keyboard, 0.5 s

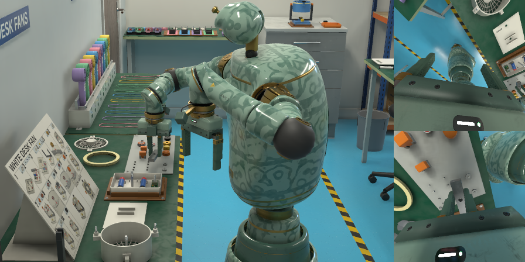R -139 753 1888, 0 100 0, 98 0 -19, 22. L 17 565 1384, 0 100 1, -64 -1 77, 110. Base. Camera 807, 0 33 94, 100 -1 0

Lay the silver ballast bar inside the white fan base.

R> a37 r29 s98 q7 x22
